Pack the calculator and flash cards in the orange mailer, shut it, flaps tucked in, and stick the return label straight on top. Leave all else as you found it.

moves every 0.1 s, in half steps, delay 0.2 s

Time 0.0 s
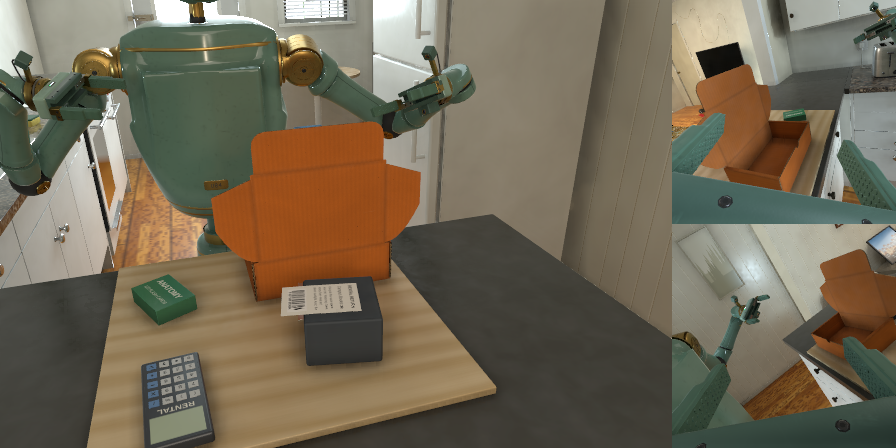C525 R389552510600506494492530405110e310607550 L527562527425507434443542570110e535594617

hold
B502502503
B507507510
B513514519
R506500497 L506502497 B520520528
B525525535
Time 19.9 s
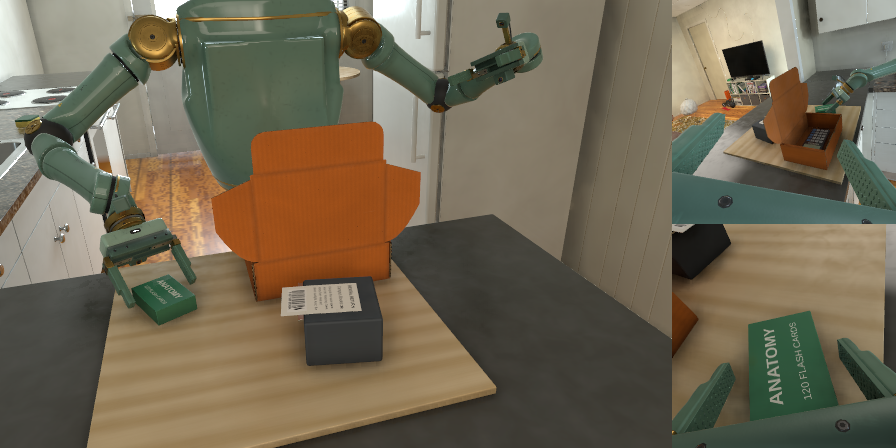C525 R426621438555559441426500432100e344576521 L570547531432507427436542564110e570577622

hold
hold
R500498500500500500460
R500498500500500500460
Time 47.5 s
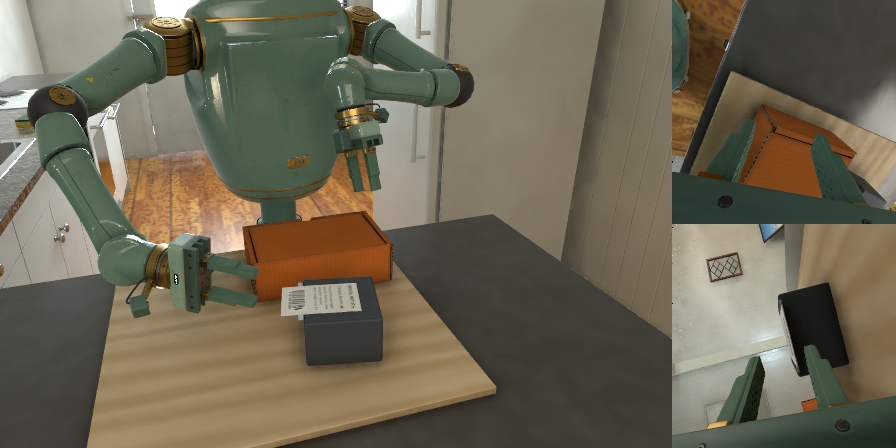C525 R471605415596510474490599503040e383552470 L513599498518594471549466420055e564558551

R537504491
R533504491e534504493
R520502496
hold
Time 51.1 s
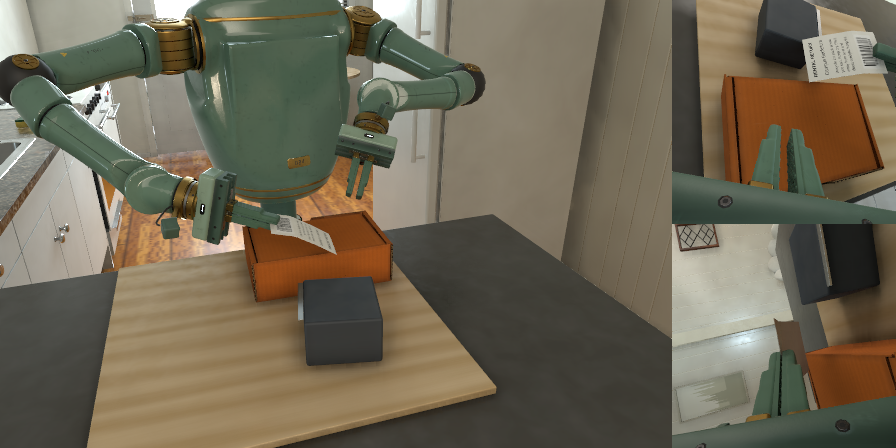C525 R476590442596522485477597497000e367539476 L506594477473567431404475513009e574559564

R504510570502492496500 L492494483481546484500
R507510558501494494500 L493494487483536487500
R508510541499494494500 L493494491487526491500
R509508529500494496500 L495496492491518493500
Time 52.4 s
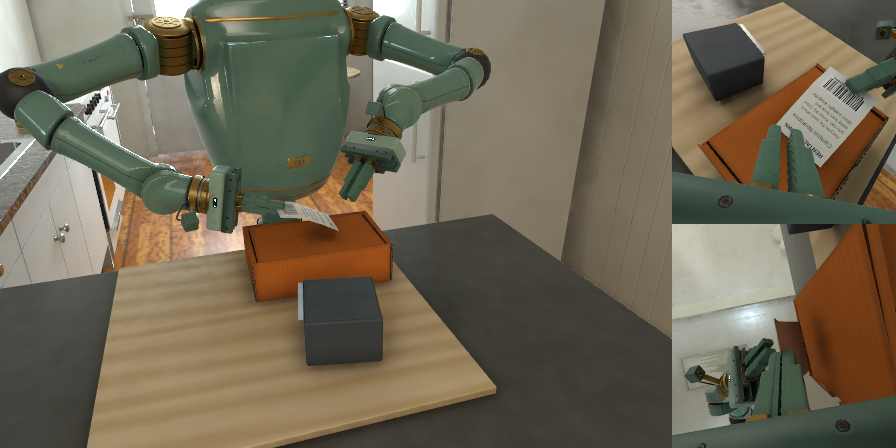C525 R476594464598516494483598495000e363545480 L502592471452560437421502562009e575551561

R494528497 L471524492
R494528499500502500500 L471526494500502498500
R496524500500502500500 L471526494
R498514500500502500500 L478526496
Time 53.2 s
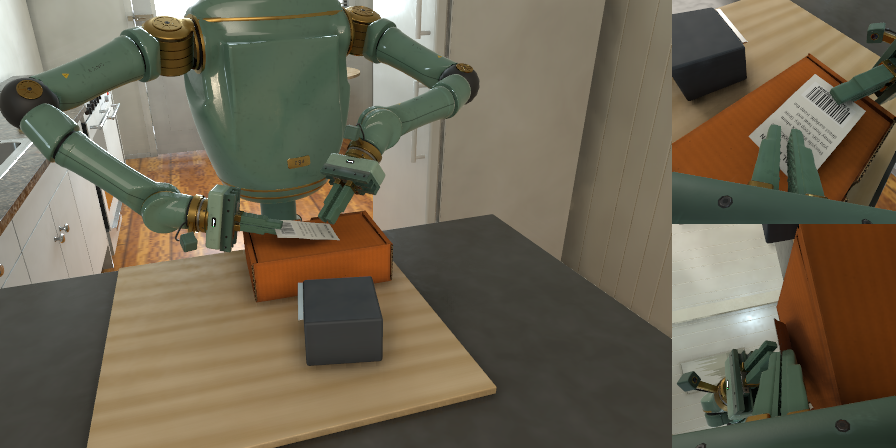C525 R474603463598516492484599496000e365549479 L492602468451561437422502563009e568559556

L498524500
L498514500500502500500
hold
L502514500502500498500
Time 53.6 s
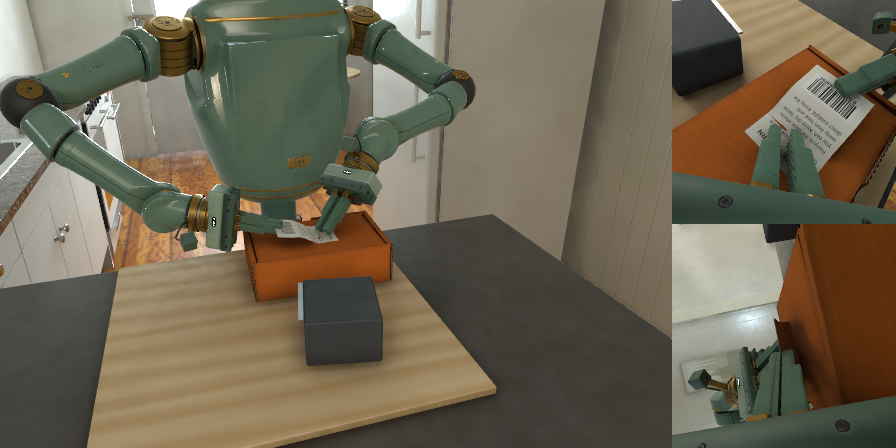C525 R475603464598516492483599496000e365549479 L491607468451560437422502563008e566562556

hold
hold
R500494500502500500514 L502510502
R496490498 L502508500
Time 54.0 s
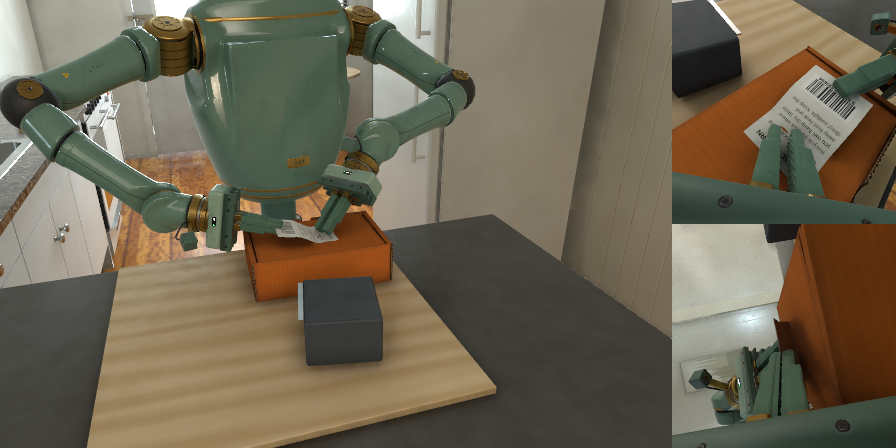C525 R474603464598516492484599496000e365549479 L491607468450559437423502563008e566562556

R476490502 L502506500
R454492504 L498506500
R446488503500500502500 L484506497e487512493
R452480500500500504536 L469506493
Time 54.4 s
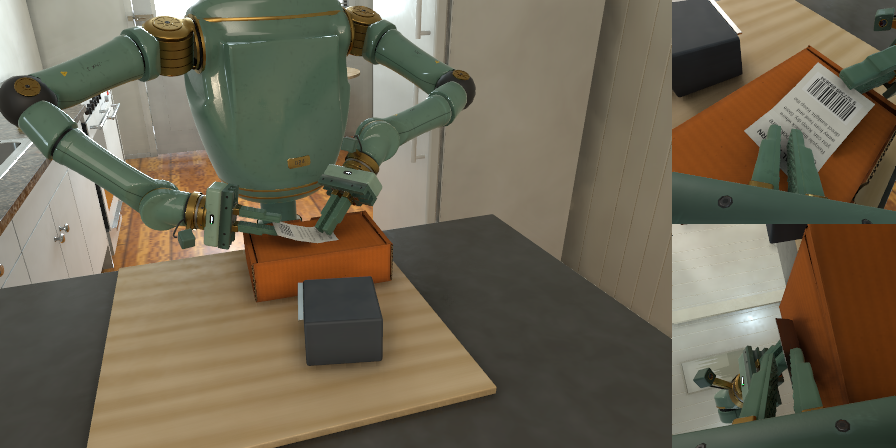C525 R473601464598516492484599496014e363547480 L491607468450560437423502563009e566562556

R461474495501500508500 L463506489
R471468494501500508500 L463506489
R475466492501498508500 L461508489
R475466494501498508500 L461508489
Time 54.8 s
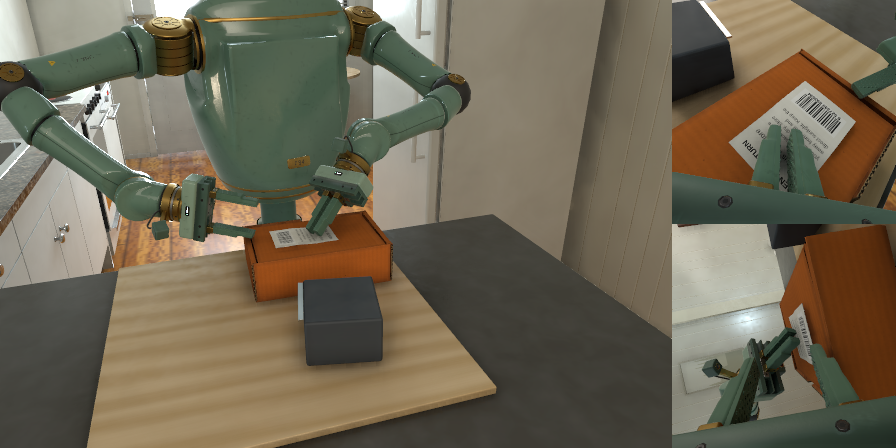C525 R462598464598519492480598496050e355542486 L486607467451560437423502563008e563564553

R475464494501500510500 L461508489
R477466492501500510500 L459506488
R477468492501500508500 L463506489
R479472494503500506500 L467506491
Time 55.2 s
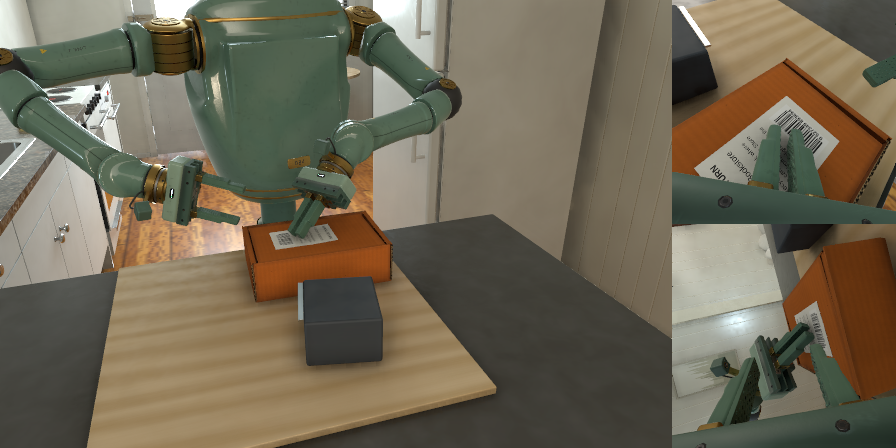C525 R457590463596526492474596497050e348537493 L478607464450560437423502563009e557566549

R488482497502500504500 L477506494
L492506497
hold
hold
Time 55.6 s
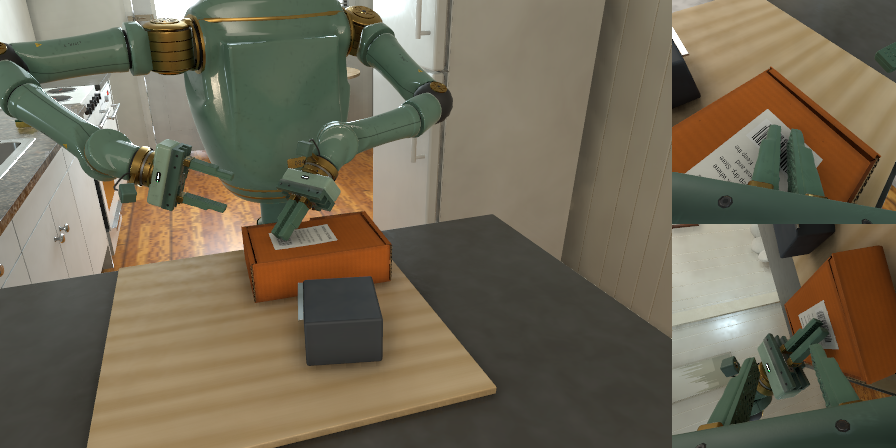C525 R453584462595530492469595497050e344535498 L471607463450560437423502563009e552567546

hold
L505484506
L509460511e518484502
L516434519
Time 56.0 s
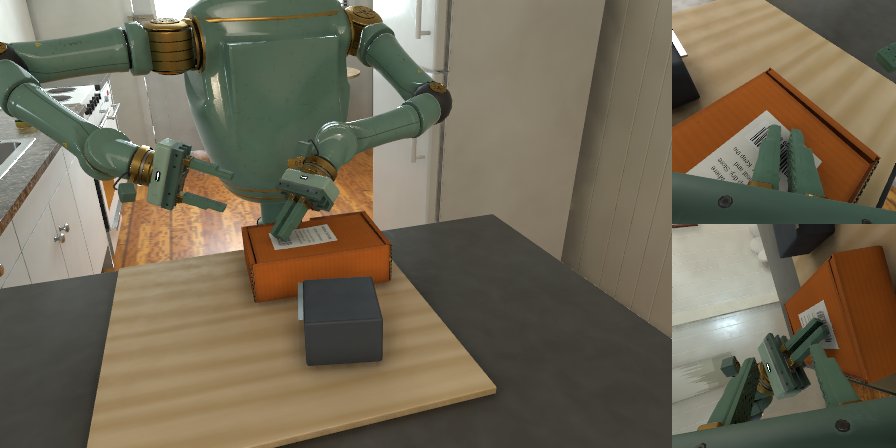C525 R453584461595530492469595498050e344535498 L471607462450560437423502563009e552567546

L520424526500500500540
L523416532500500500540
L527416536500500500540
L529416536500500500513
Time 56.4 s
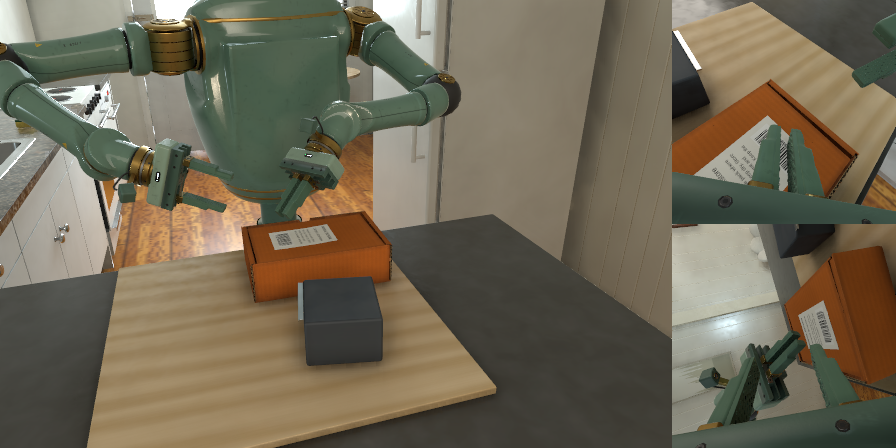C525 R453584461595530492469595498050e344536498 L474595466451560437422502563017e557561547

L527420536
L521434528e527458514
L516452521e519472512
L509474511
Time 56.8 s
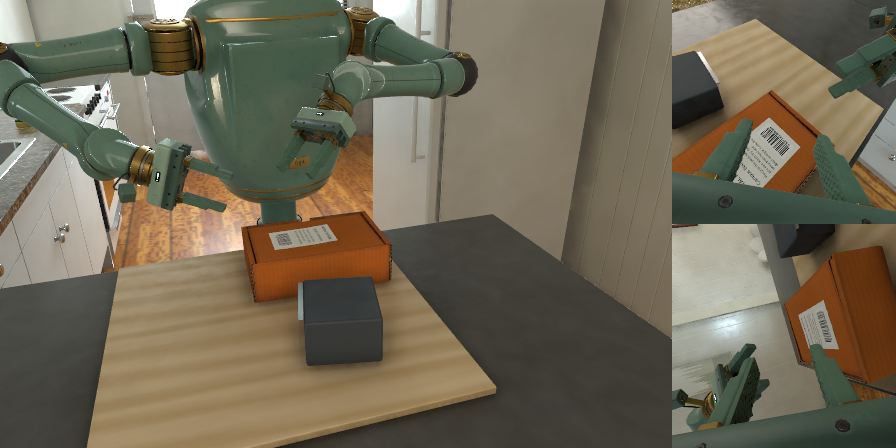C525 R453584461595530492469595498050e344536498 L480578474451560437422503563060e566550550

hold
hold
hold
hold
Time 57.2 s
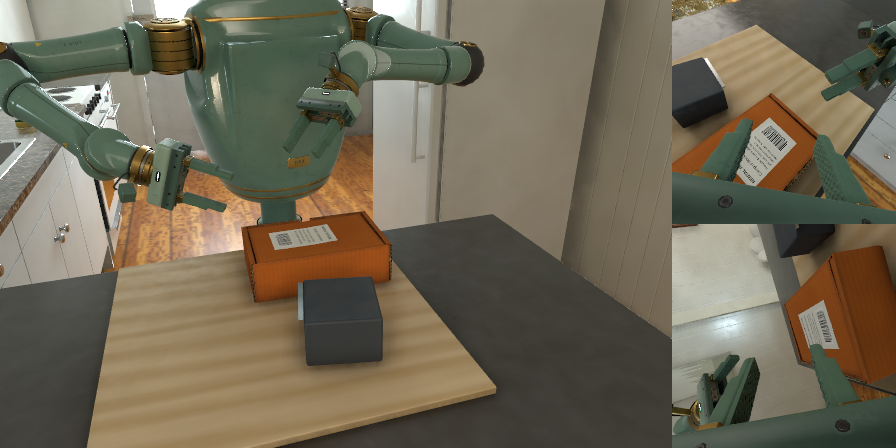C525 R453584461595530492469595498050e344535498 L482572477451560437422503563060e569546552

hold
hold
hold
hold
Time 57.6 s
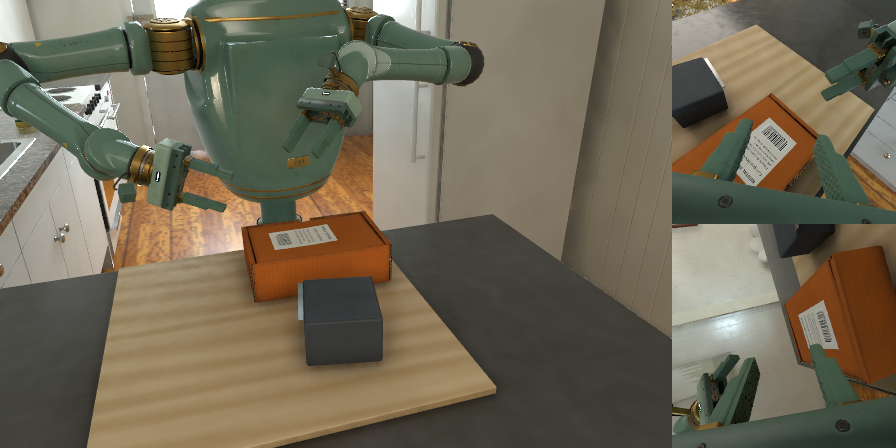C525 R453584461595530492469595498050e344535498 L482572477451560437422503563060e569546552

hold
hold
hold
hold
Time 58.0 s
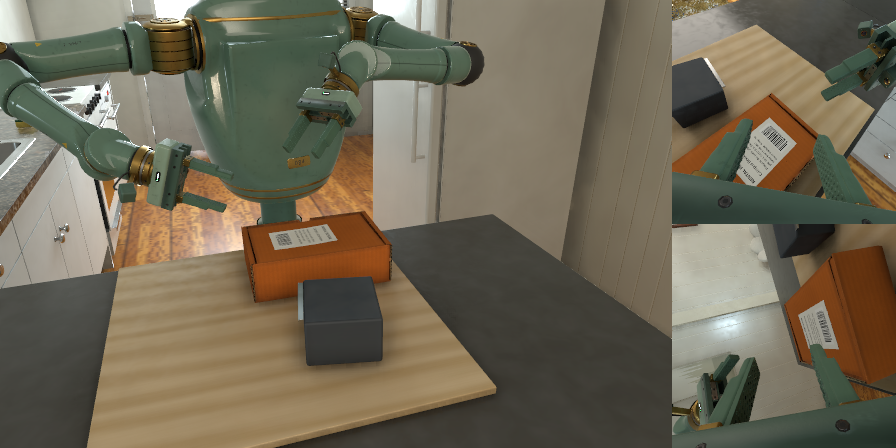C525 R453584461595530492469595498050e344535498 L482572477451560437422503563060e569546552

done
